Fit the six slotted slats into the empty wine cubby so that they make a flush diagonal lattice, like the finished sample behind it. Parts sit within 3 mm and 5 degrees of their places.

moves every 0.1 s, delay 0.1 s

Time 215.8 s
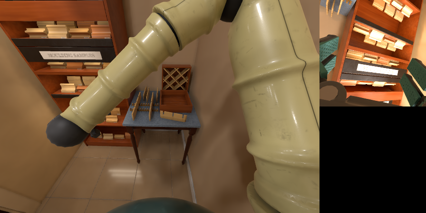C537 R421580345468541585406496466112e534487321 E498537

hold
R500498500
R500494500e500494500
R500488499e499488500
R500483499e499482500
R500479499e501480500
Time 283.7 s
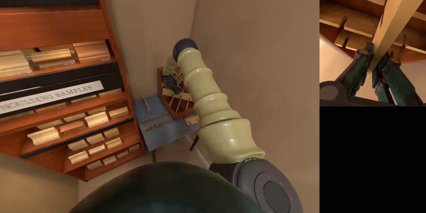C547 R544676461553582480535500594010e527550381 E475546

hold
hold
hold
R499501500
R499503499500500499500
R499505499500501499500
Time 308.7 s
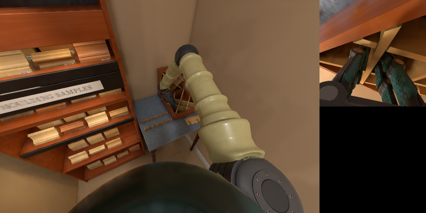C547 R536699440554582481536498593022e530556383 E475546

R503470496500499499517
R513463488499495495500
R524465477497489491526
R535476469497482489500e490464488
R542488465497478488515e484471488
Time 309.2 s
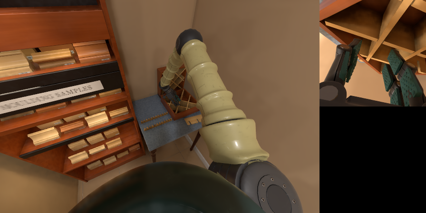C547 R546683432565575488520498598052e529537378 E475546

R544495464498476490500e477475487
R544497466500474493513e472478486
R541498469500475496500e472482487
R536499472500477499509e475488489
R530500478499481502500
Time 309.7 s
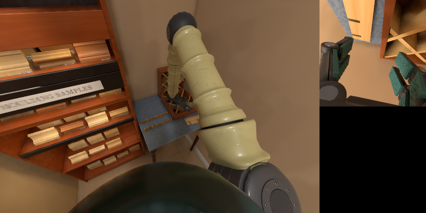C547 R566682416571568517479498598079e518528372 E475546

R525501482498484504508
R523501486497486505500
R522502487496487507505
R523502488494488510500
R524504489492489514500
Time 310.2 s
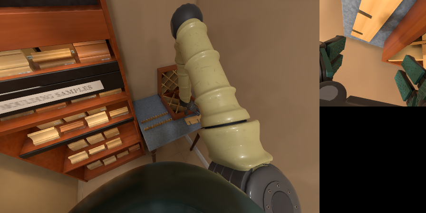C547 R580682407557576532452499588096e522522370 E475546

R523506491489492518500
R520508495487496519500
R514508500487501519500
R507509504488506518500
R503512506490511517500
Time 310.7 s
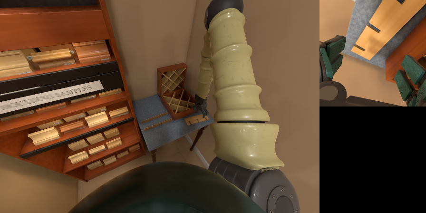C547 R589686404526595517446499584096e551515369 E475546

R502517508491514516500e480529515
R501525508493515515500e494535516
R500530508495514512500e505536515
R499529506497510508500e510530512
R499522503499506504500e511521508
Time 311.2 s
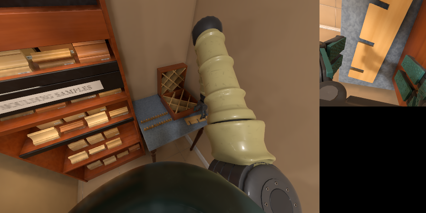C547 R590699408502600500469500595096e544531376 E475546

R499513500e508511504
R499505499e505504501
Re503501500
hold
hold
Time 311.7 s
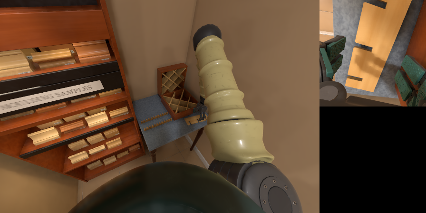C547 R590704408500600500472500596096e547538379 E475546

R500502499
R500505499
R500510499
R500516500499500500500
R500519500
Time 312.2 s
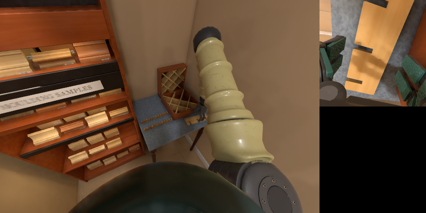C547 R591707408500600500472500596096e548539379 E475546

R499519500
R499517499e512512503
R500513499501500500500e511509502
R500508499e506505501
R499504500
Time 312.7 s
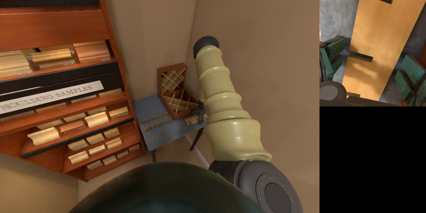C547 R590717408500600499472500596096e551549382 E475546

hold
hold
R500499499500500500460
R500499499500500500460
R499499500500500500460
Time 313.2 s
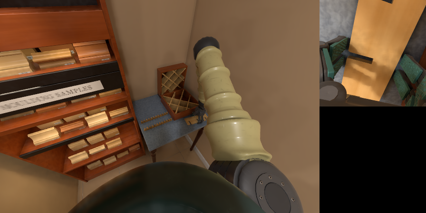C547 R591718408500600500472500596084e551549382 E475546

R499502500500500500460
R500501500500500500490
R500501500500500500490
R500501500500500500490
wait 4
R500498499
R500494499
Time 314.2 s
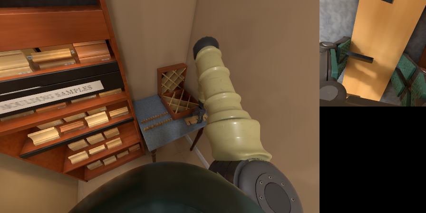C547 R591717408500600499472500596080e551549382 E475546

R500483500
R499470499500501500500
R496456496500505501500e488464490
R493450493500510502500e485459487
R489460490499517504500e485467488
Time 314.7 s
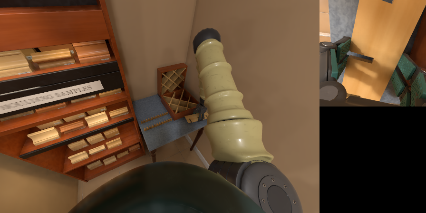C547 R590706407499600500475500597080e548538379 E475546

R485475488498523505500e489479491
R484485489499526506500e495484493
R484489491500526506500e500486494
R484491492501526506500e505486494
R484491493501526506500e509486494
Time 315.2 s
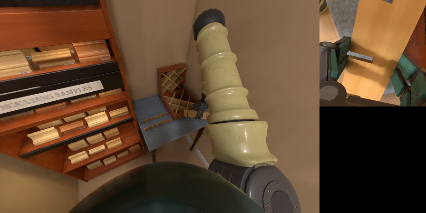C547 R583692402490600502517500599080e544525374 E475546

R484492494502526505500e512486493
R484493497502526505500e515486493
R484494498502526505500
R485493499503526504500
R486494500503526503500
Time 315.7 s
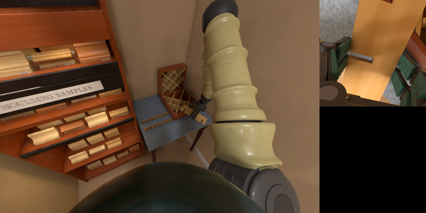C547 R574688400484598512562501578080e550518370 E475546

R486494501503526503500
R486494503503526502500
R486494504503526501500
R487495505502526501500
R487495505502526500500
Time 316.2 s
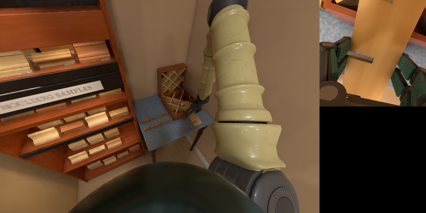C547 R566685402490596526594501534080e548513367 E475546

R489495506501526500500
R490495507501527500500
R491496508500527500500
R491497509499526500500
R491497510498526500500
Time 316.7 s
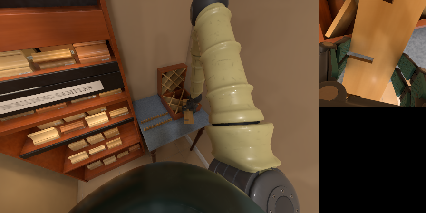C547 R561683407504596528599501483080e535512367 E475546

R493498510497526501500
R494499511496526502500
R496500511495526503500
R496501511494526504500
R497503512494525505500
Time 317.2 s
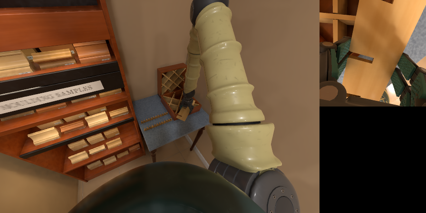C547 R558683413513598516578500438080e541512367 E475546

R499506511495523506500e535511506
R500509510495521507500
R501512508495518507500
R502515506496514507500
R501515504498509505500
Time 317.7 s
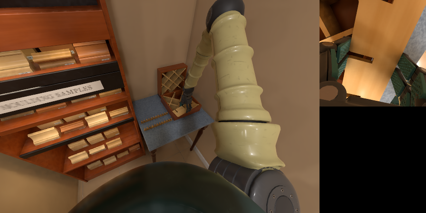C547 R557687418506600503550500413080e555518370 E475546

R500513502499505503500
R499508500
R499503499
hold
hold
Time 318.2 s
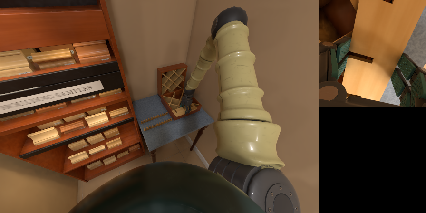C547 R558694419501600500542500409080e562524372 E475546

R499502499500501501500
R498504499
R499505499
R499505499
R499504499
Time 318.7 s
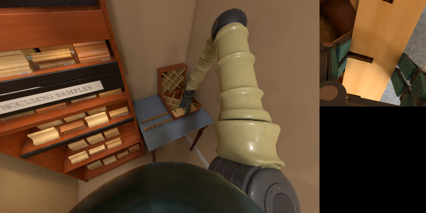C547 R557695419500600500541500409080e562526373 E475546

R499502499501500500516
hold
R500502500
hold
hold
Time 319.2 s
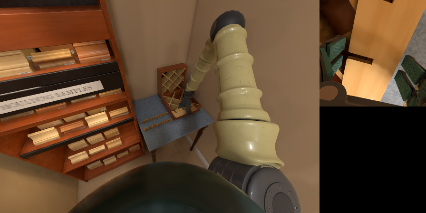C547 R557697418500600501541501409096e562527373 E475546

hold
hold
R500497500
R500493500
R500481499
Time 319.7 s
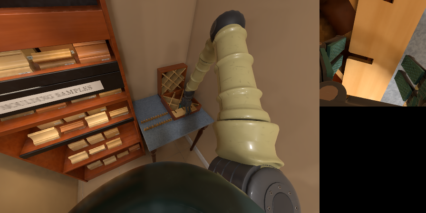C547 R557696419500600501541501409096e562527373 E475546

R499472497501500501477
R493472488506502505500
R489478479512504509463
R489489476517504511500
R491498478519503512487
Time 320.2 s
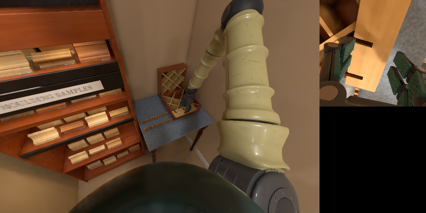C547 R555685414493599511538512408060e568515366 E475546

R492503481520501512500
R494505483521500511488e548518494
R495506485522499511500e548527496
R497506486523498510493e552537496
R499506487525498510500e554546496
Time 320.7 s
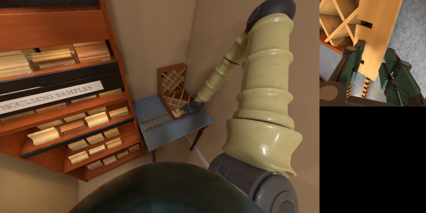C547 R551686403473582550529557423033e596523361 E475546

R501506488525499509500e555554494
R503507490525499509500e553561492
R506507491525500509500
R507506491524501508500
R508506492522503507500
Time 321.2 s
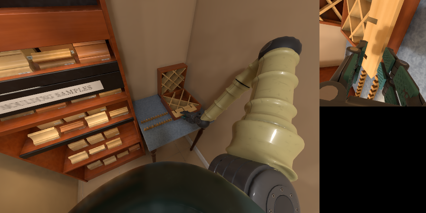C547 R552688398463551578520586453031e617547358 E475546

R508506494519504506500
R508507495516504505500
R507508495513503505500
R507508495510503504500
R504508497506503502500
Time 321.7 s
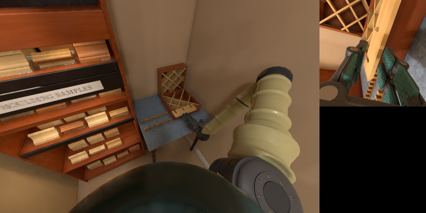C547 R556692395465519592508598483031e628573354 E475546

R501508498503502501500
R500506499
R500504500501500500500
R500501500
hold
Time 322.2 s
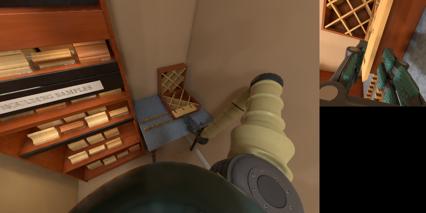C547 R557695394467512594505599489031e626580356 E475546

hold
hold
R499499501
R498499505
R496500510
R494501515
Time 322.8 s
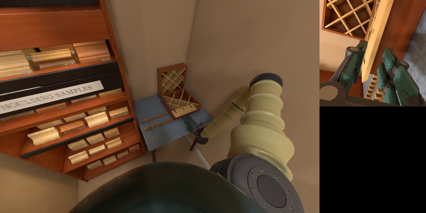C547 R557695395467512594505599489031e626580356 E475546

R492502518
R491502518
R491501515
R493501513
R495500508
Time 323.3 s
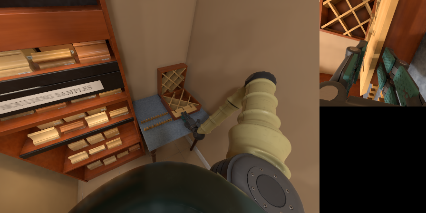C547 R553696404467512594505599489031e621580360 E475546

R497499503500500500469
R499498501
R500497500
hold
hold
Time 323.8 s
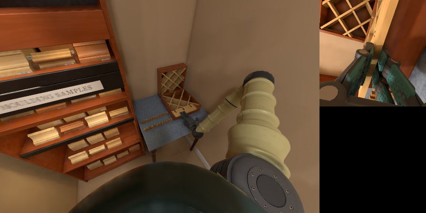C547 R552696407467512594505599489010e620579360 E475546

hold
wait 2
R499498500
R499494499
R497487496499498499500
R495481492498495498500
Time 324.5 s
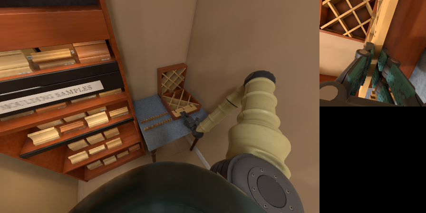C547 R552695406467512594505599489010e621578360 E475546

R491482485496490496500
R488488479494485494500
R488493480493482493500
R491494483493482491500
R494494487494482489500
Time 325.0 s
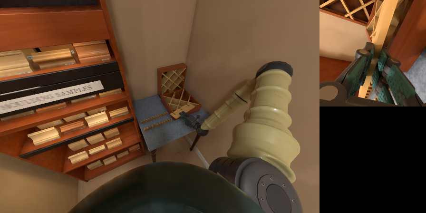C547 R547688398447526581519596481010e624560356 E475546

R497494490495482488500
R500494494495482487500
R502494499496482487500e463458511
R504493503497481486500
R506493507499481485500
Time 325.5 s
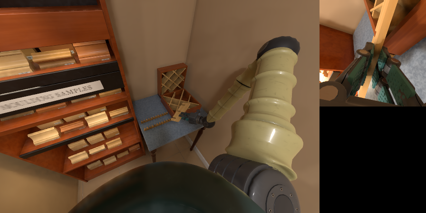C547 R547684394432547557546587483010e607537361 E475546

R508492512500481484500
R510491516501481484500
R512491521502480484500
R513491525503479484500
R514490530503478484500
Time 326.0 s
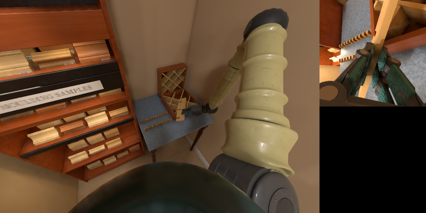C547 R552680401432565534569572503010e588524364 E475546

R514490534504478483500
R514490539505477483500
R515490543505477484500
R515490546505477484500e454509511
R514491549506477484500e459513510
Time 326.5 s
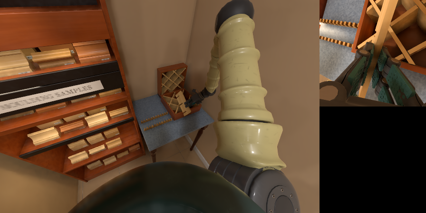C547 R561675419444582512579548539010e560520370 E475546

R513492552506476484500e461519511
R512493555506476484500e465525512
R510494556506477484500e469528511
R508497555507478485500
R505500552506479486500
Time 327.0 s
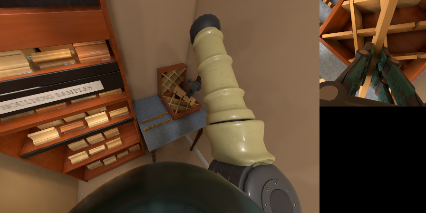C547 R569671448468595501563521575010e540531376 E475546

R502502547506481487500
R500505539505485489500
R498508530504488492500e494525506
R498510519503492495500
R499510510502496497500
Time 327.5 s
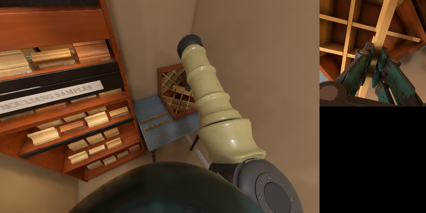C547 R572672471489599501539503592010e532548381 E475546

R498507504
hold
hold
R500499499
hold
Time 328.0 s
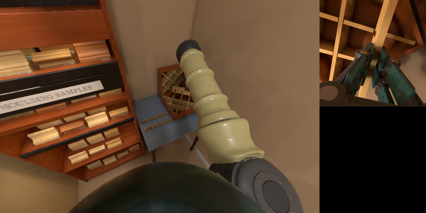C547 R571676474492600503535500594010e531552382 E475546

hold
R498500499501500500500
R497502499
R497503498501500499500
R497505497502500499500
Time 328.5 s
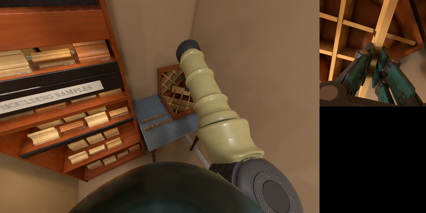C547 R571677474492600503535500594010e530552382 E475546

R498506498
R499506499
R499506500
R499506500
R500505499
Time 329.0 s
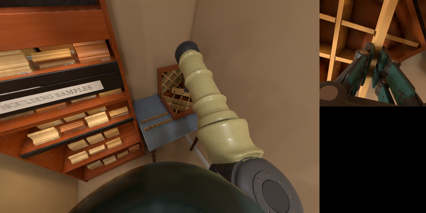C547 R570681474493600505535498594010e530554382 E475546

R500504499
hold
hold
R499499499
hold
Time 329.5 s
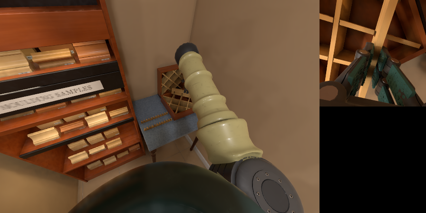C547 R570682473493600505535498593010e530555382 E475546

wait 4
R500498499
hold
hold
hold
R499500499
R499503499
R499509499
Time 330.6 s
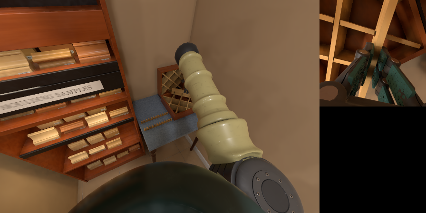C547 R570683473493600505535498593010e530556382 E475546

R500514500
R500517500e503511501
R500517500e504512502
R499517499e504512502
R499517499e502513501
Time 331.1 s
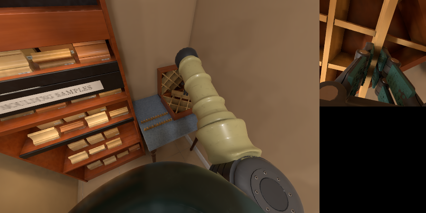C547 R570691473493600505535498593010e531561383 E475546

R499517499500500499500e500514501
R499514499e501513502
R499510499e501509501
R500507498e503505501
R499503499e500503500
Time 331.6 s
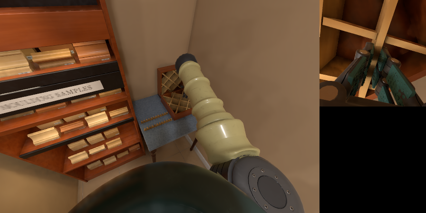C547 R570699473494600505536498593010e532568384 E475546

Re500501500
R499499499
hold
hold
R499499499500500500514
R499499499500500500512
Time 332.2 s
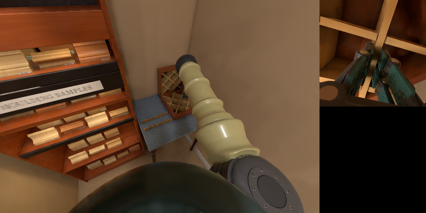C547 R570700473494600505536498593012e532569384 E475546

hold
hold
hold
R500496499
R500489499
R499478500
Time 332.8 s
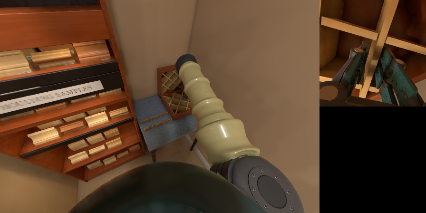C547 R570699473494600505536498593022e532568384 E475546

R492470497501500503540
R481467492503501509540
R470469487504502512540e509452492
R461475482503501511540e506455491
R456478480502500509540
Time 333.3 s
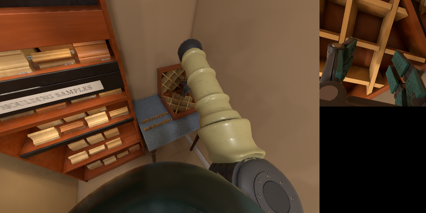C547 R561684470481598510538497593069e533551382 E475546

R456478479501500506535
R460476479500499504500
R465476480500498503500e489469487
R473480483500498503500
R481489487500499503500
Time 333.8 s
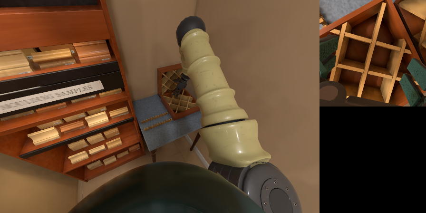C547 R539671459471595513536498593112e528528374 E475546

R488497492
R494501496
R498501499
R500501499500500501500
hold
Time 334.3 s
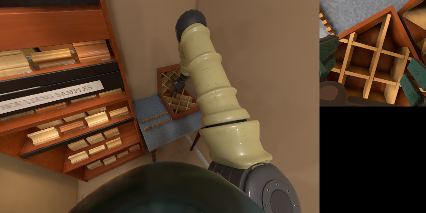C547 R535671456470595512536499593112e527526373 E475546

R500499500
hold
hold
hold
hold
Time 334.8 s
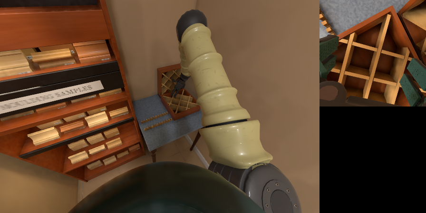C547 R535671456469594512536499593112e527526373 E475546

hold
hold
hold
hold
hold
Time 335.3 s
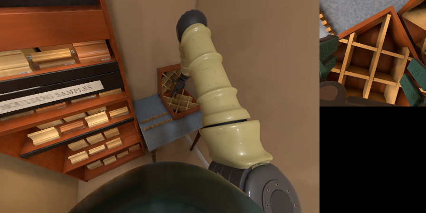C547 R535671456469594512536499593112e527526373 E475546

done
